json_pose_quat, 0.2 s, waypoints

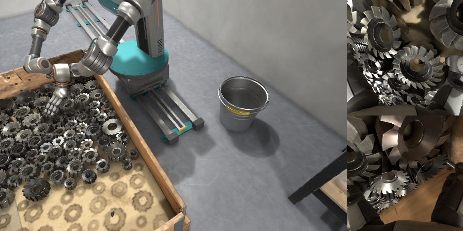R 453 -66 67, -50 -1 -87, -63 -68 37, 126, tips 0 -102 125, 23 100 130, 0 98 133, -23 100 130. L 586 59 38, 36 7 -93, -86 -37 -36, 126, tips 0 103 125, 23 -102 129, 0 -102 129, -23 -100 130. Base. Camera 653 1113 960, -42 -48 -77, -74 67 -1
{"right": {"position": [0.453, -0.066, 0.067], "rotation": [0.107, 0.886, -0.385, -0.234], "gripper": 0.126, "thumb": [0.000, -0.102, 0.125], "index": [0.023, 0.100, 0.130], "middle": [0.000, 0.098, 0.133], "ring": [-0.023, 0.100, 0.130]}, "left": {"position": [0.586, 0.059, 0.038], "rotation": [0.132, -0.817, 0.546, -0.131], "gripper": 0.126, "thumb": [0.000, 0.103, 0.125], "index": [0.023, -0.102, 0.129], "middle": [0.000, -0.102, 0.129], "ring": [-0.023, -0.100, 0.130]}, "base": [0.000, 0.000, 0.000]}

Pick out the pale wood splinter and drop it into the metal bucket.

{"right": {"position": [0.449, -0.060, 0.061], "rotation": [0.108, 0.880, -0.397, -0.236], "thumb": [0.000, -0.103, 0.124], "index": [0.023, 0.102, 0.129], "middle": [0.000, 0.103, 0.128], "ring": [-0.023, 0.102, 0.129]}, "left": {"position": [0.586, 0.059, 0.037], "index": [0.023, -0.103, 0.128], "middle": [0.000, -0.103, 0.128], "ring": [-0.023, -0.102, 0.128]}}
